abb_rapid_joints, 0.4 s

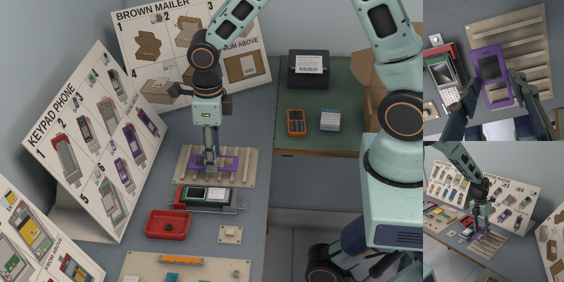R joints 24 23 17 119 -11 40 -1, 436 -65 69, 0 -1 -100, 3 -100 1, 51. Torso joints 303. Camera 242 894 870, 16 -78 -61, -99 -16 -5
MoveAbsJ [23.6,22.6,17.3,119.3,-11.2,39.7,-0.7], vmax, fine, tool0;
g_MoveTo 50.8;
Set_torso [302.9];

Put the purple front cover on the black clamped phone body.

MoveAbsJ [14.8,22.7,18.1,119.6,-11.6,39.5,9.3], vmax, fine, tool0;
g_MoveTo 38.0;
